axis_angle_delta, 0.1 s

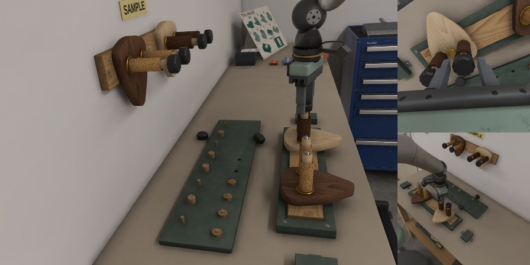R 400 -88 155, 0 0 -100, 36 93 0, 47. Base. Camera 430 763 482, 27 -87 -42, -96 -26 -9

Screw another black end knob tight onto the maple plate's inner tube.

rotation: 0.00 0.00 1.00 15.5; gripper: 3.0
base: 0.0 0.0 0.0
